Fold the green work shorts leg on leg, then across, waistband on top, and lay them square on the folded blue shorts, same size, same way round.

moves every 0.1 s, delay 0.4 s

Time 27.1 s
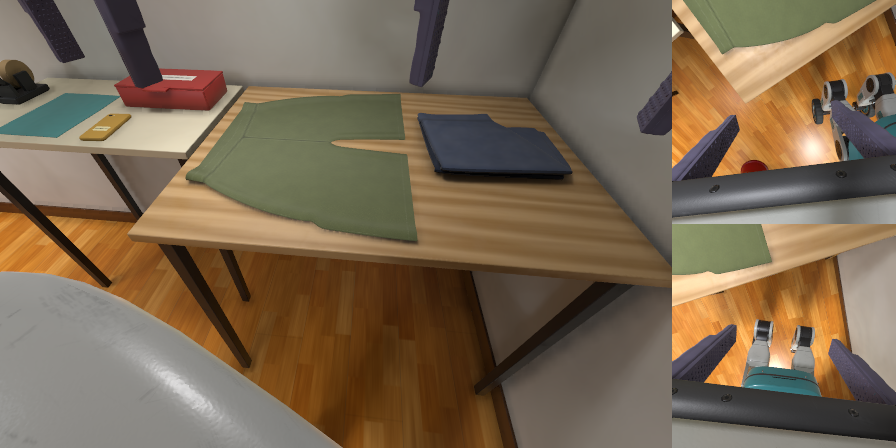C546 R532520298500600500585500448128e561470231 L441526331500600500585500448128e396480274 E531546

hold
B500500504
B500500513
B500500525
R499500500 L499500500 B500500538
B500500549
L499500499 B500500558
R499500500 L499500499 B500500565
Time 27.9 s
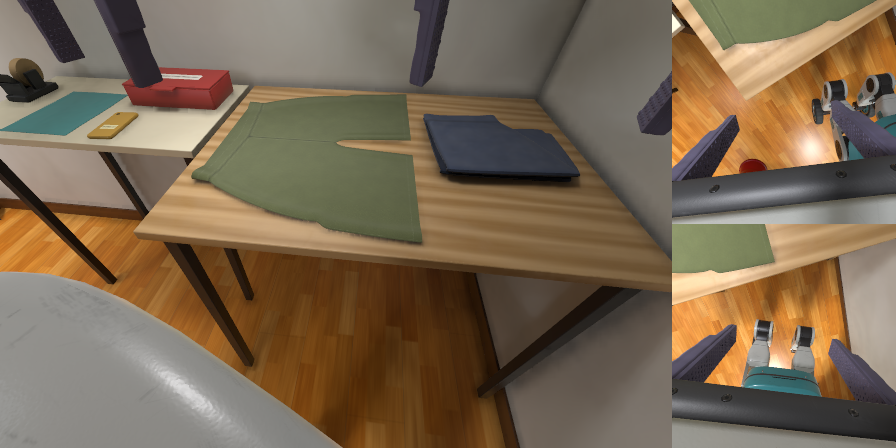C546 R532520298500600500585500448128e561470230 L441526331500600500585500448128e397480275 E531546

B500500570
B500500573
B500500574
B500500572
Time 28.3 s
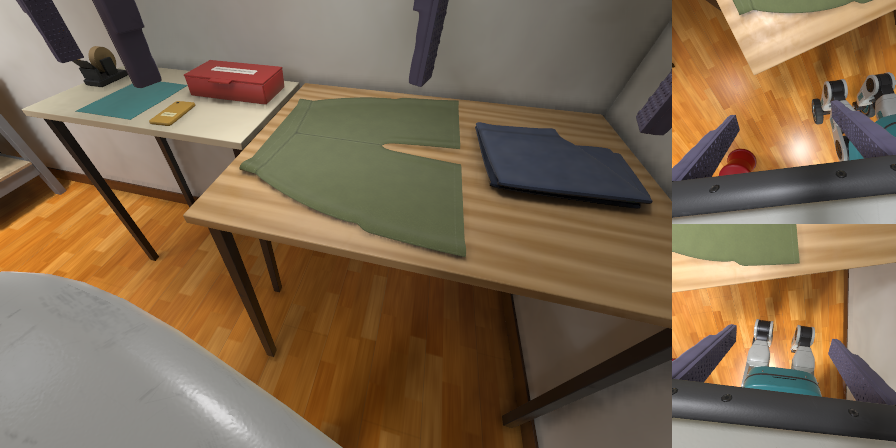C546 R531520298500600500585500448128e561470229 L441526331500600500585500448128e398480277 E531546

B500500568
B500500563
B500500555
B500500545
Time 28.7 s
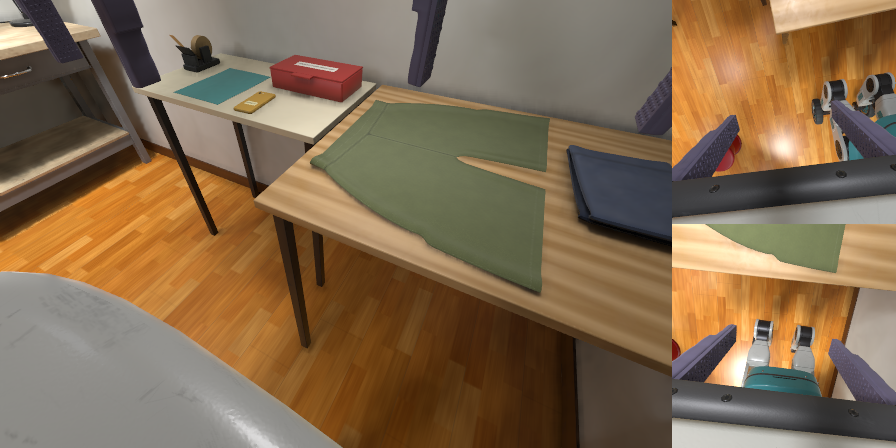C546 R531520298500600500585500448128e561470229 L441526331500600500585500448128e398480277 E531546

B500500533
R501500500 L501500500 B500500521
B500500509
R501500500 L501500501 B506500502
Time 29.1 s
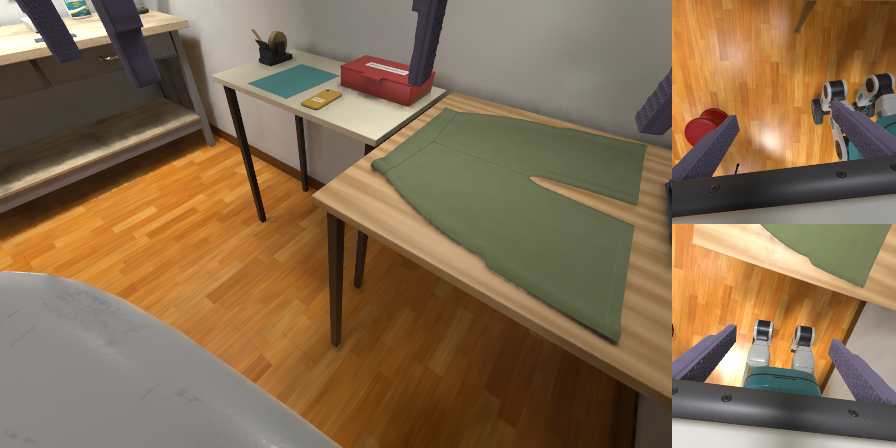C546 R531520298500600500585500448128e561470230 L441526331500600500585500448128e397480276 E531546

B516500499
B529500500
B540500500
B549500500
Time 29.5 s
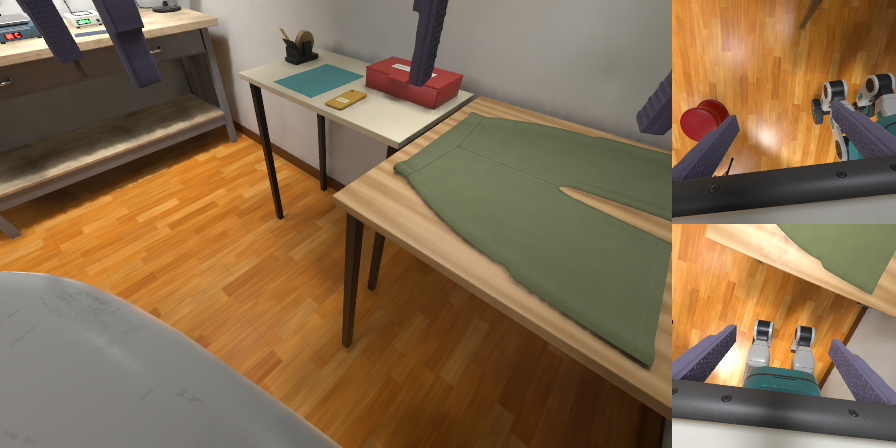C546 R531520298500600500585500448128e561470231 L441526331500600500585500448128e396480274 E531546

B556500500
B560500500
B562500500
B562500500
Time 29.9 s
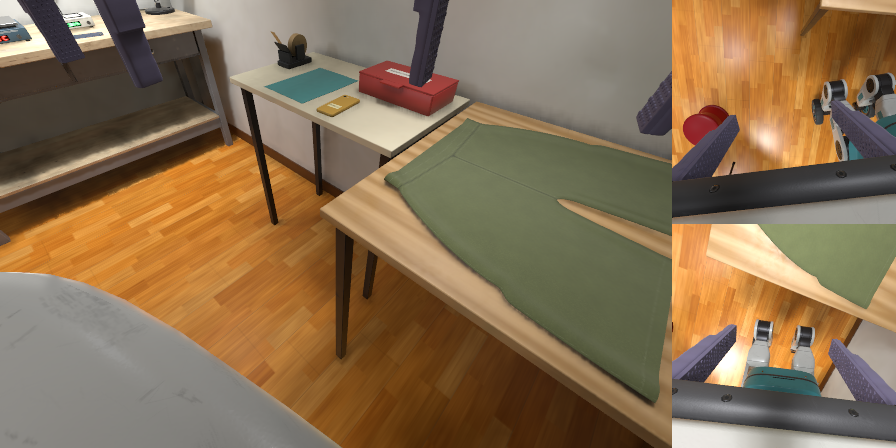C546 R532520298500600500585500448128e560470229 L441526331500600500585500448128e395480272 E531546

B559500500
B554500500
B546500500
B536500500
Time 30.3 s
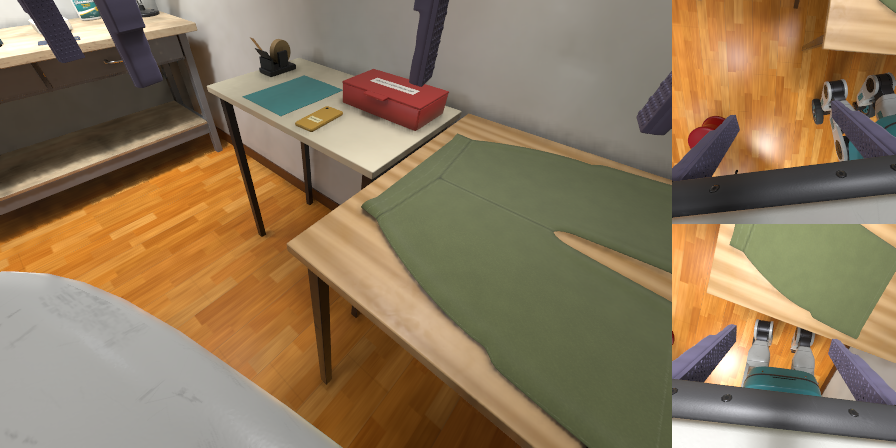C546 R532520298500600500585500448128e559470228 L441526331500600500585500448128e394480271 E531546

B525500500
B513500500
hold
hold
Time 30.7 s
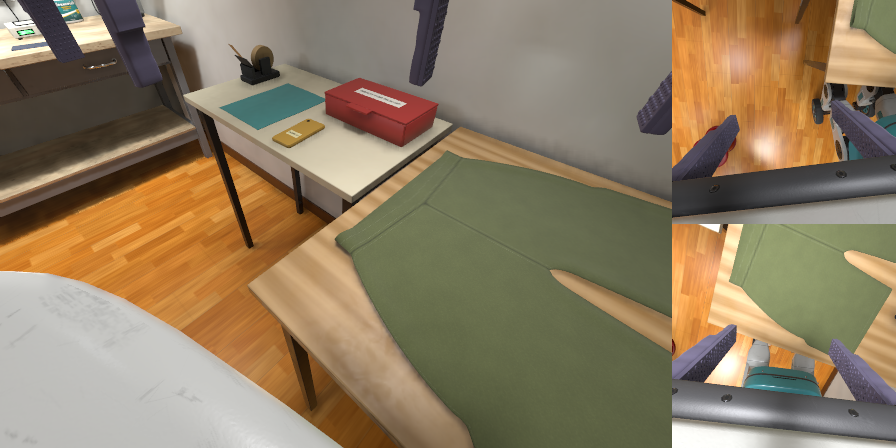C546 R532520298500600500585500448128e560470229 L441526331500600500585500448128e395480272 E531546

B500500500 E498500
E482502
E454504
E420507
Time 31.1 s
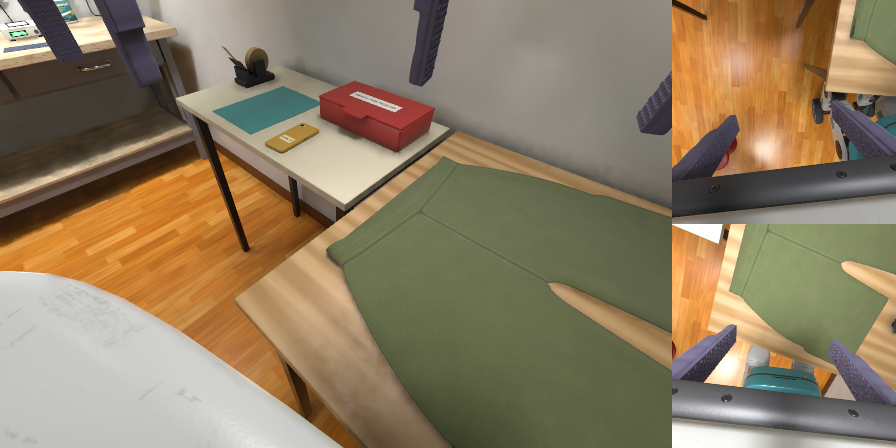C546 R532520298500600500585500448128e561470231 L441526331500600500585500448128e396480275 E531546

E392509
E377511
E379511
E396509
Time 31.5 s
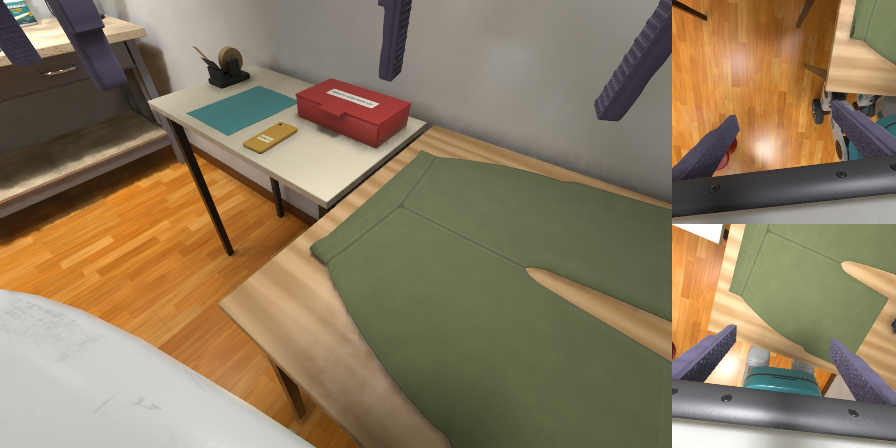C546 R523520301500600500591500458128e561469238 L430526324500600500591500458128e392479262 E525546

E428506
hold
hold
hold
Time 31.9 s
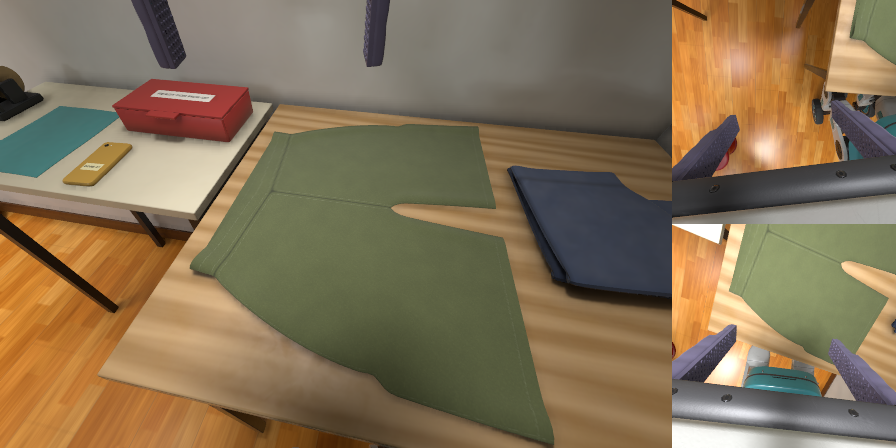C549 R485519304500600500600500508128e548469267 L393525278500600500600500508128e389478205 E495549

hold
hold
hold
hold
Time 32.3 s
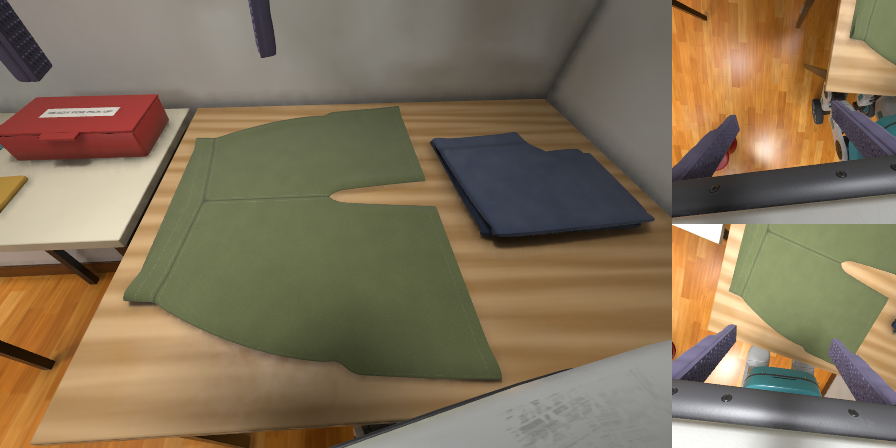C550 R471519300500600500596500526128e541468276 L386525257500600500596500526128e396478186 E484550

R506502500499500500460
R512505501499501500460
R517507501499501500460
R519508500498501499500
R521509500498502499460
R523511500498502499470e523498501
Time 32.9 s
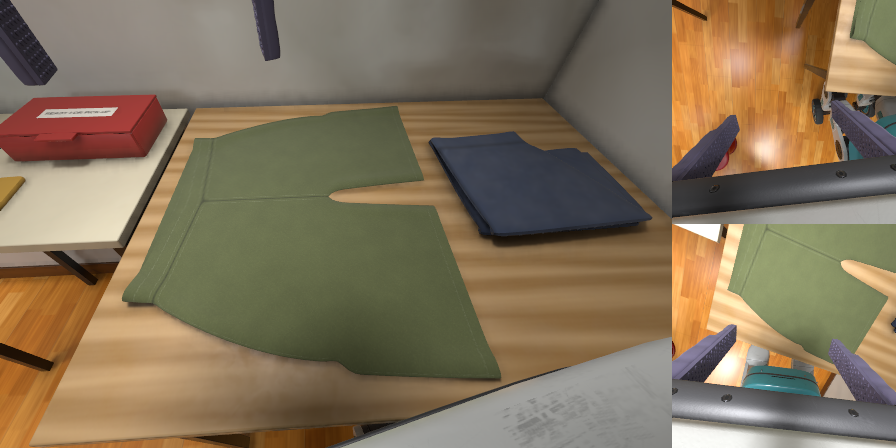C550 R473520300500600499596500526128e542468276 L386525257500600500596500527128e396478185 E484550

R526512500497502499500e524498501
R527513499497502499500e527503508
R527515498497502500500e530508513
R528516498497502499500
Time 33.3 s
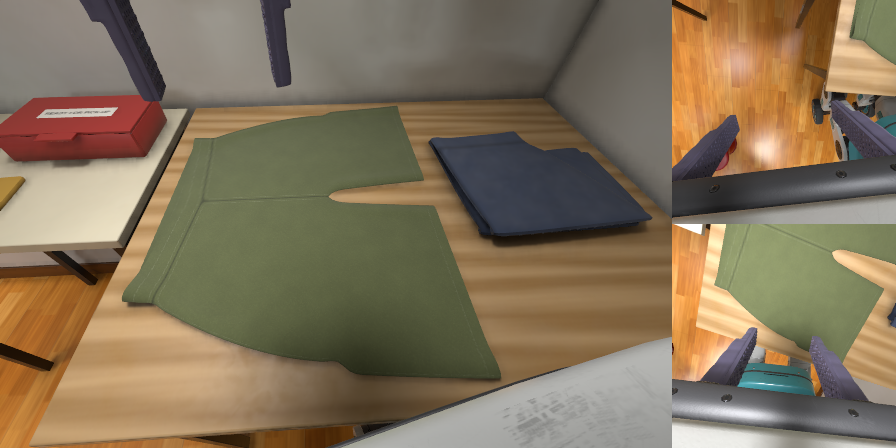C550 R482524300501600497597500524064e550467278 L386525257500600500596500527128e396478185 E484550

R529517497497502499500
R528519496496502499500e528509509
R528520496496503499500e528513512
R528521495496503499500
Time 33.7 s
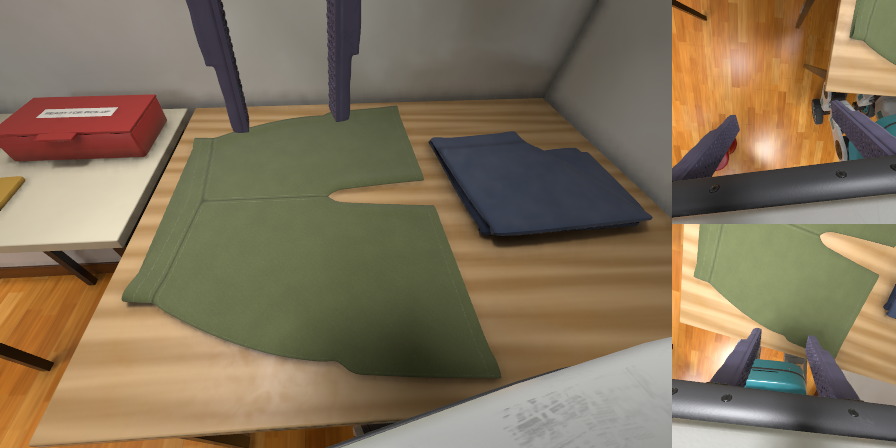C550 R494530300501600492598501521062e563468281 L386525257500600500596500527128e396478185 E484550

R527522494496502499500
R525522493496502499500
R523522493497502498500e522516508
R522523493497503498500e522519509
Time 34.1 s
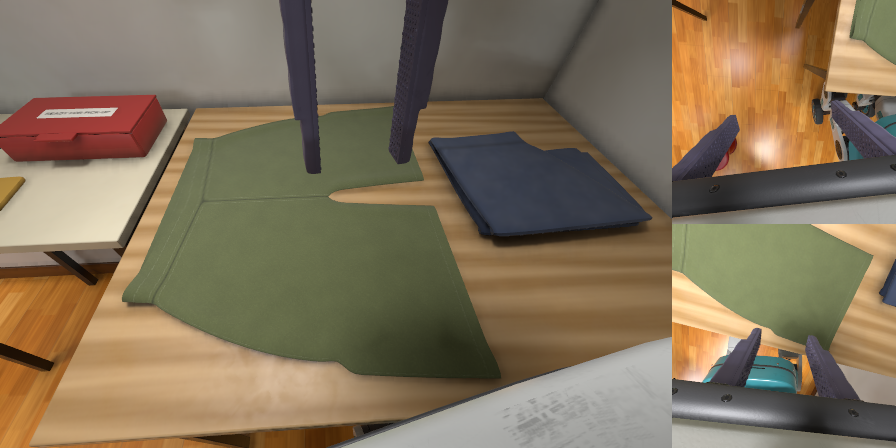C550 R506539298501599487599501517062e576473285 L386525257500600500596500527128e396478185 E484550

R521524492496503499500e521516505
R519524491496502500500
R518524489497501499500
R517525488497502499500
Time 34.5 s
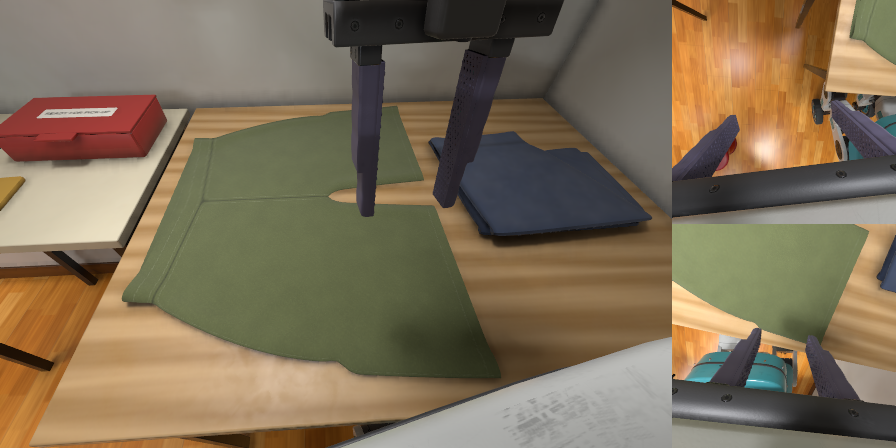C550 R517549295502598482599500514062e587479287 L386525257500600500596500527128e396478185 E484550

R516525487497502500500
R515524485497501500500
R513523484497501499500
R511523484497502499500e512517504
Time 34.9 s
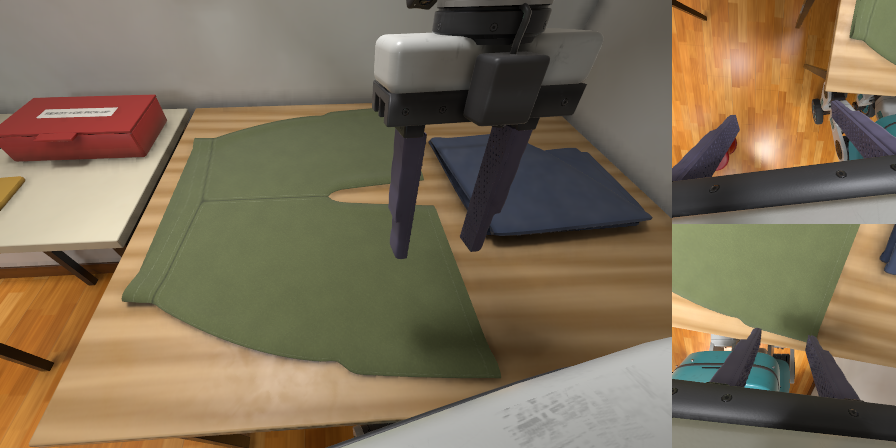C550 R526560290502597477599500510062e596486289 L386525257500600500596500527128e396478185 E484550

R510522485e512517504
R509520486498501500500e509511501
R508518487498501500500
R506517489498501500500
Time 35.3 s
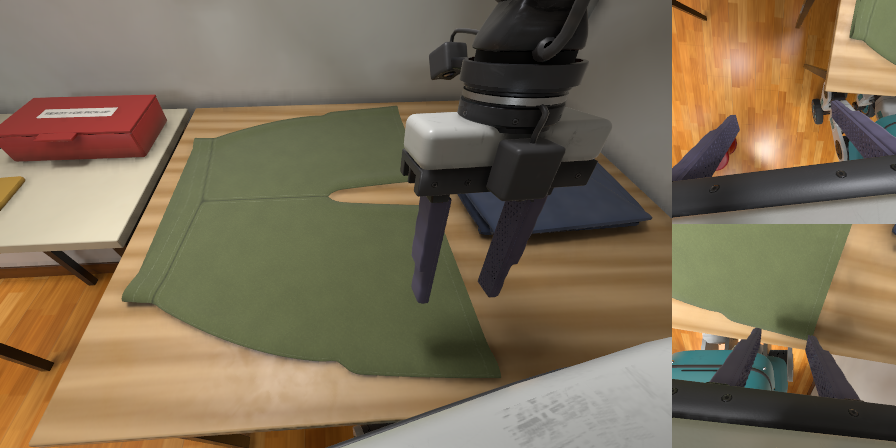C550 R532571283502596472600500508062e603492289 L386525257500600500596500527128e396478185 E484550

R505514490e505512504
R504511492499501500500e505514504
R502506495e503509503
R501502499
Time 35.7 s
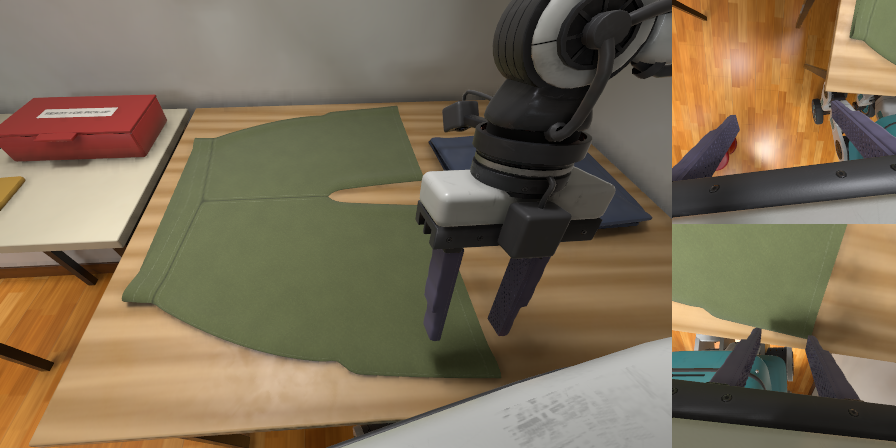C550 R536580277502595469600500506062e607498290 L386525257500600500596500527128e396478185 E484550

hold
R500500500
hold
L499501499
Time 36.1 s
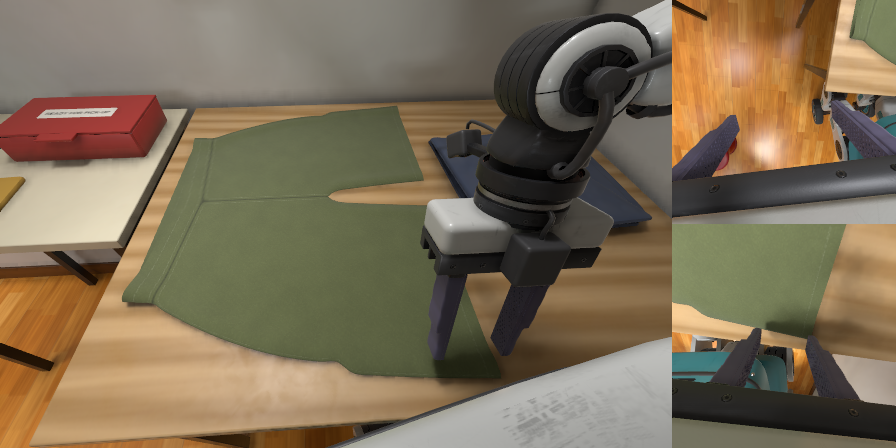C550 R537584274501595468600500505062e609503292 L386525257500600500596500527128e396478185 E484550

L497503498501499499500
L495506497502497498500
L492509495503496497500
L490512494504495496500
L490517494504495495500e486522487
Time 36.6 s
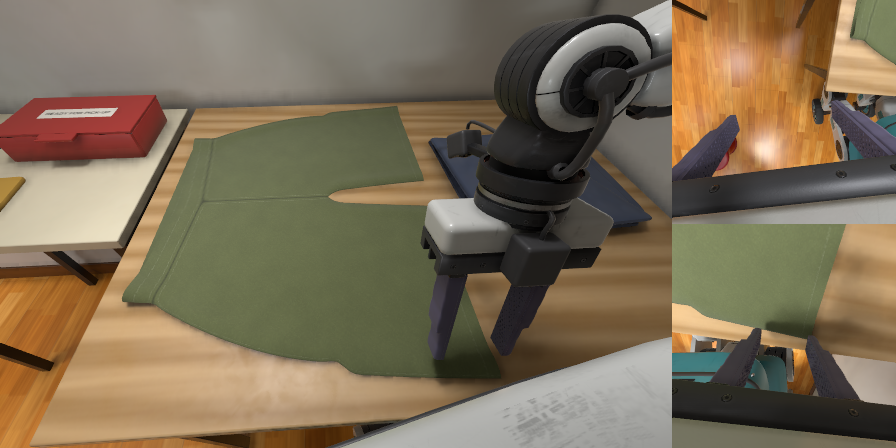C550 R537584274501595468600500505062e609503292 L386525257500600500596500527128e396478185 E484550

L491521495504495494500e483528487
L492525497505495493500e482532487
L495529501505495492500e481535489
L499533506505496492500e479539493
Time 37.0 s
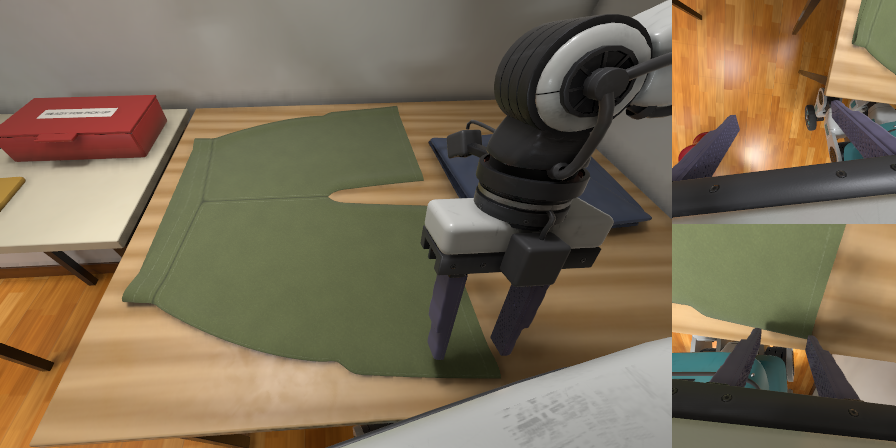C550 R537584274501595468600500505062e609503292 L382530254505600506594493533128e393483181 E484550

L504535511505498491500e478542499
L510534517505500491500e479542505
L516534522504501492500e479543512
L522533525501500492500e479543520
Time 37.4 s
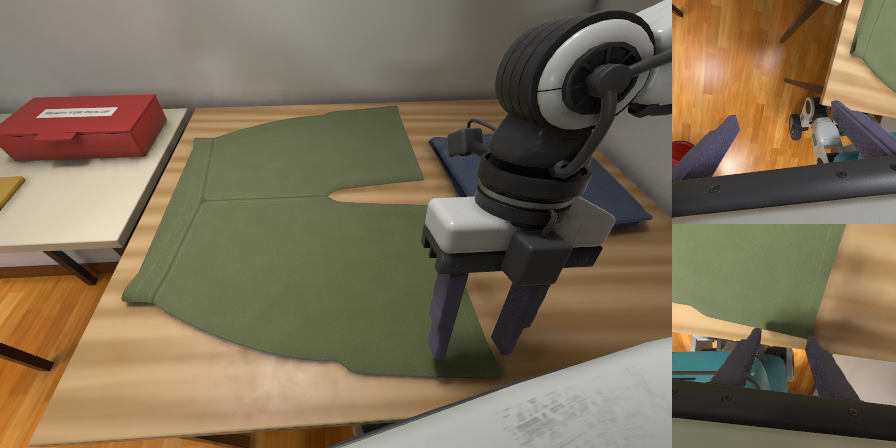C550 R537583274501595468600500505062e609503292 L379540254515598513590481538128e384497175 E484550

L528529527499500493500e481539526
L534525530499501495500e482535534
L539520532499502497500
Re500500500 L541516532499504499500e489522544
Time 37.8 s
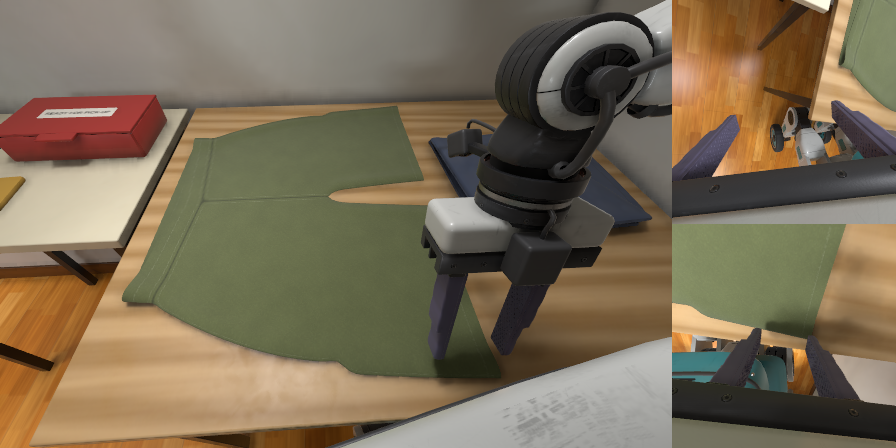C550 R537584274501595468600500505062e609503292 L385557262529593521586465537128e375517177 E484550

L543512530499505502500e491515547
L543506528500505505500e495506549
Re500499500 L542505524500506507500e499498547
Re500500499 L539502520501506508500e502491545
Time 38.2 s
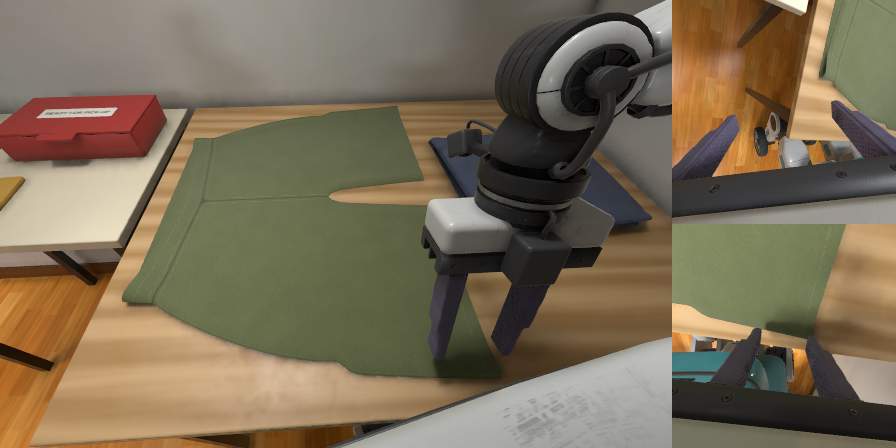C550 R537584274501595468600500505062e609503292 L400568276536592518584460537128e367532192 E484550

L535500517502505510500e505487541
L531500514503504511500e508481538
L527499512504503511500e510479534
L522499509504503511500e511478529
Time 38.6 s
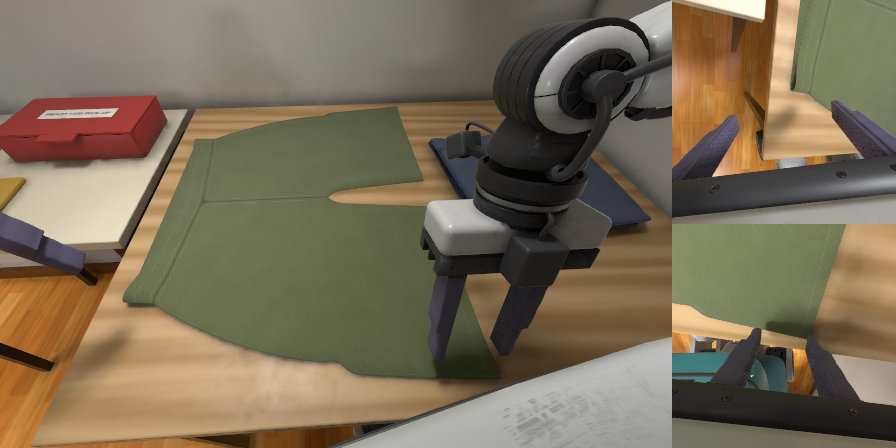C550 R537584274501595468600500505062e609503292 L417571286531594514589467530128e366536214 E484550

L517499507504503510500e511478523
L513499506504502509500e512480520
L510499505503501508500e510483516
L507499504503501507500e509485512
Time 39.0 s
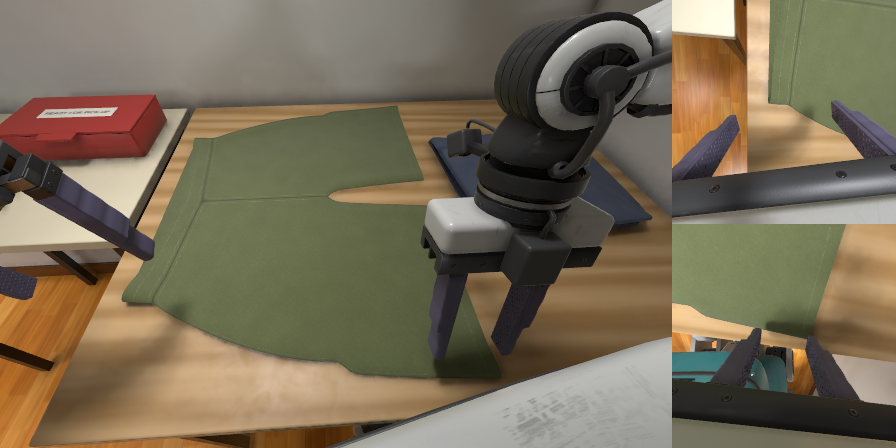C550 R537584274502595468600500505062e609503291 L431571292515598516595481524128e369528232 E484550

L504499502502501505500e507489508
L502499501501501503500e505493505
L501500501501500501500
hold
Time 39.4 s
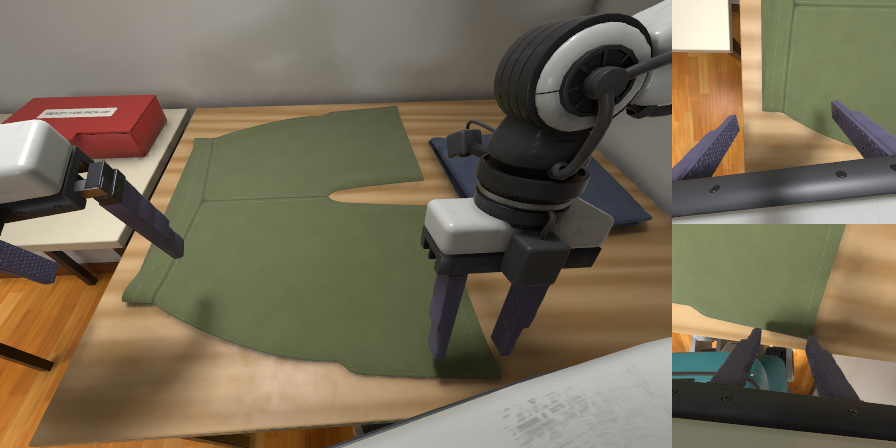C550 R537584274502595468600500505062e609503291 L438570295499598522598496520128e374519242 E484550

L500500500500500500500
hold
hold
R500501499 L500501500500501500460
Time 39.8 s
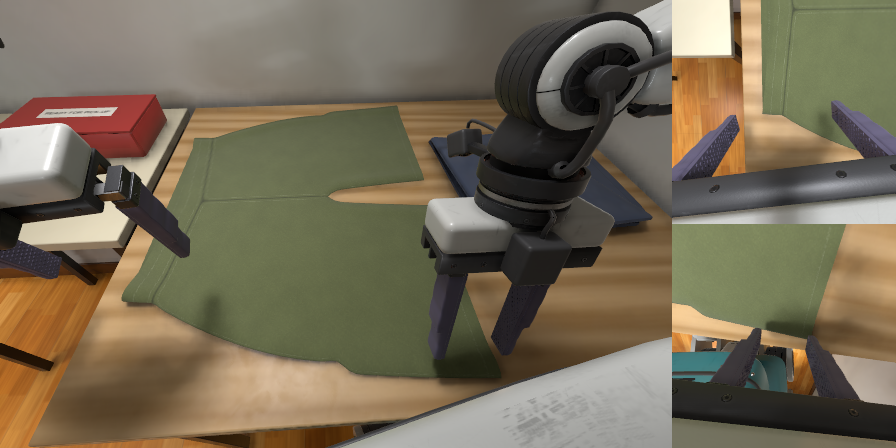C550 R537584274501595468600500505062e609503291 L439570296496597524598500519128e377515244 E484550

R500502499 L500503501500503500460
R500503498499500500500 L500505502500504500460
R499504497 L500506503500504500500
R499504497 L500507503500505500460
R500505497499500500500 L500509503500505500470
R500506498 L500512503500506500500
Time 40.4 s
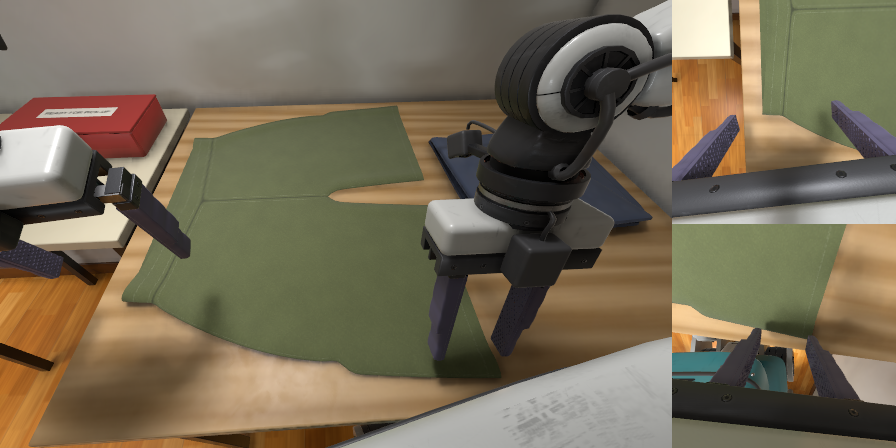C550 R537584274501595468600500505062e609503292 L439570296496597524599500517128e376516244 E484550

R500506498499500500500 L499513503500506500500
R500506498499500499500 L499514502500506500500
R499506498499500499500 L500516502500507500500
R499507499499500500500 L500517502501507500500
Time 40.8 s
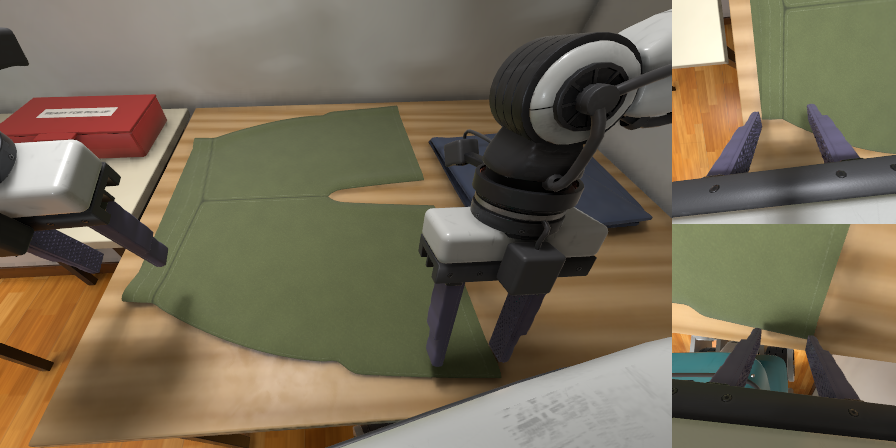C550 R537586273501594467600500505062e609504293 L439574298498597524600500510062e376518244 E484550

R500507499 L500517501501506500500
R500507499 L500516500500505500500
R500507499e500506504 L500516500500504500500
R500506500e501509504 L500516500
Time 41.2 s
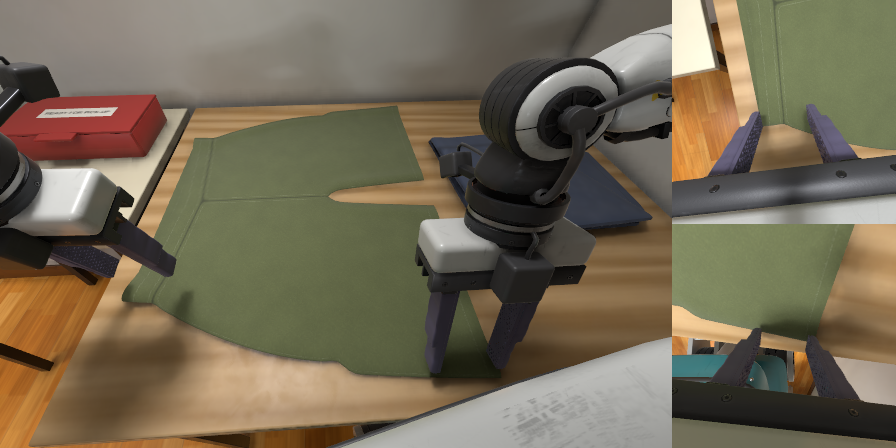C550 R537589272502594465600499505062e607504294 L439580299500597524600500500062e375522244 E484550

R500505500e501509503 L500516500
R500505500 L500514500
R500504500 L500511500
L501506500
